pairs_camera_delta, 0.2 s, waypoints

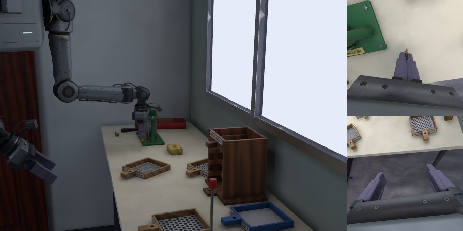R -363 165 1111, 69 60 40, 34 21 -91, 94. L -156 95 1881, 0 97 23, -16 23 -96, 4. Base. Camera 1408, 0 -97 -23

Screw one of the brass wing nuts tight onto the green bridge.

R: position x=+0 y=+1 z=+1 | L: position x=+21 y=-46 z=+4 rotation rx=-0.1 ry=-8.4 rz=-1.8 grip=-4 | base forward=+0 left=+0 turn_left=+0.0
